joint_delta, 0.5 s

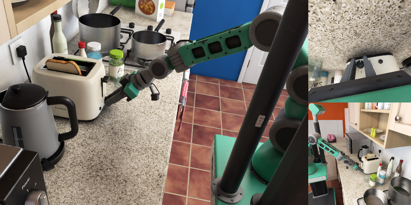R joints -64 7 34 92 -16 5 -20, 246 593 35, 4 70 -71, -100 0 -6, 23. Torso joints 513. Camera -588 345 661, 81 7 -58, 16 -98 10

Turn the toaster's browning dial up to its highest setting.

R616607473415260575629494
